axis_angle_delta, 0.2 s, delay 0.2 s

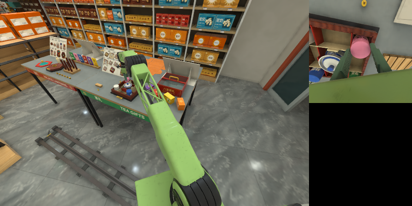R 1155 160 76, 0 0 -100, 93 -36 0, 51. Base. Head -16 43. Camera 19 172 746, 70 -20 -69, -28 -96 0

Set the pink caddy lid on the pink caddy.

position: 0.0 0.0 -0.1; gripper: 6.6
base: 0.0 0.0 0.0
